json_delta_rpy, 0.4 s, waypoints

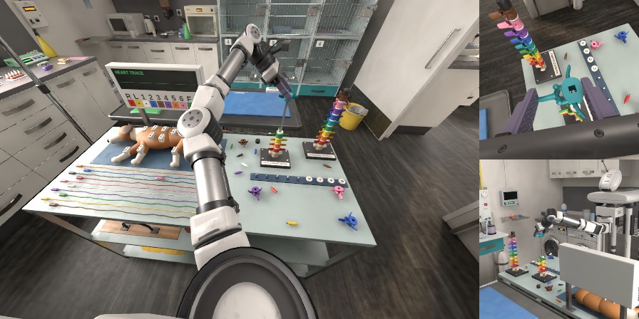R 871 -116 343, -9 -71 -70, -99 12 1, 60. Base. Camera 250 8 607, 69 7 -72, 10 -100 0

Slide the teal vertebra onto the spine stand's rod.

{"arm": {"position": {"x": 0.5, "y": -0.4, "z": -91.5}, "grip": 0.45}, "base": {"forward": 0.2, "left": -0.2, "turn_left": 0.0}}
